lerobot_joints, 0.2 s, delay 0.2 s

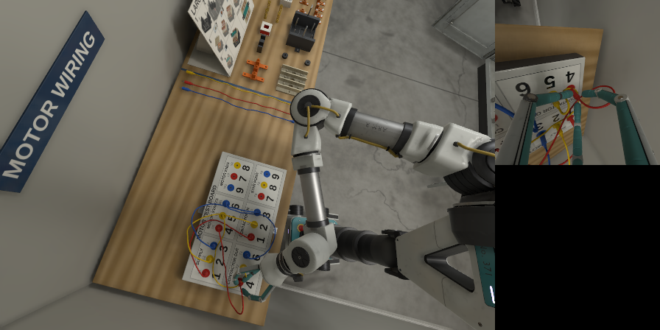R joints 70 29 -105 128 24 -64 68, 477 130 77, 44 45 -77, 54 55 63, 21, tips 0 -17 200, 15 8 199, -15 9 200. Torso joints 428. Base. Camera 565 -60 847, -10 -25 -96, -99 -7 12
{"j1.pos": 69.9, "j2.pos": 29.3, "j3.pos": -104.8, "j4.pos": 128.2, "j5.pos": 23.6, "j6.pos": -64.3, "j7.pos": 68.5, "grip.pos": 12, "thumb_x.pos": 0.0, "thumb_y.pos": -17.2, "thumb_z.pos": 199.5, "index_x.pos": 14.6, "index_y.pos": 8.3, "index_z.pos": 199.4, "middle_x.pos": -14.8, "middle_y.pos": 8.6, "middle_z.pos": 199.7, "t1.pos": 427.6, "forward.pos": 0.0, "left.pos": 0.0, "turn_left.pos": 0.0}

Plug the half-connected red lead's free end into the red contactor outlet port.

{"j1.pos": 69.7, "j2.pos": 29.5, "j3.pos": -104.9, "j4.pos": 128.3, "j5.pos": 23.4, "j6.pos": -64.2, "j7.pos": 68.4, "grip.pos": 9, "thumb_x.pos": 0.0, "thumb_y.pos": -18.5, "thumb_z.pos": 199.4, "index_x.pos": 4.2, "index_y.pos": 2.3, "index_z.pos": 194.9, "middle_x.pos": -4.4, "middle_y.pos": 2.7, "middle_z.pos": 195.2, "t1.pos": 427.6, "forward.pos": 0.2, "left.pos": 0.1, "turn_left.pos": 0.0}
